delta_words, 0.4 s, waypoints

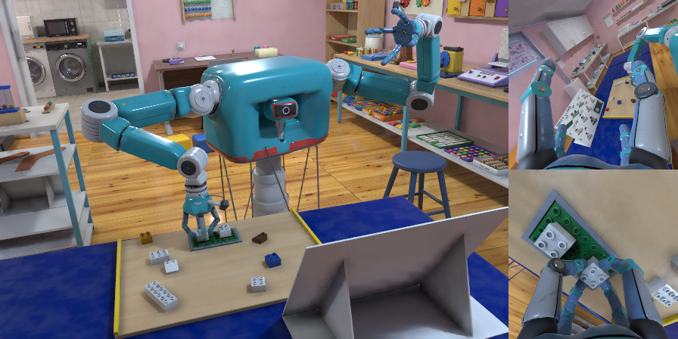R -182 617 1078, 1 100 1, -97 1 -26, 26, tips 0 -19 122, 19 0 122, 0 20 122, -20 0 122. L 378 140 1303, -74 7 -66, -66 -21 72, 126, tips 0 73 123, 73 0 123, 0 -73 123, -73 0 123. Base. Camera 658, -2 37 93, 100 6 0

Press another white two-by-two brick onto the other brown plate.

R up 1 cw 1 open 1t500499500i501500500m500501500r499500500 L near 1 tipaway 0 B500500500
